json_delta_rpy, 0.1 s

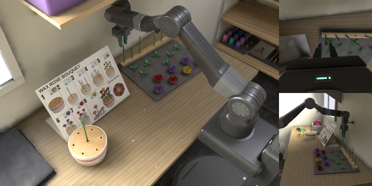R 788 6 999, 0 0 -100, 0 -100 0, 24. Base. Camera -121 824 1988, 45 -47 -76, -72 -69 0

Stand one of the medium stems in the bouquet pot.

{"arm": {"position": {"x": 0.4, "y": -0.2, "z": -8.0}}}
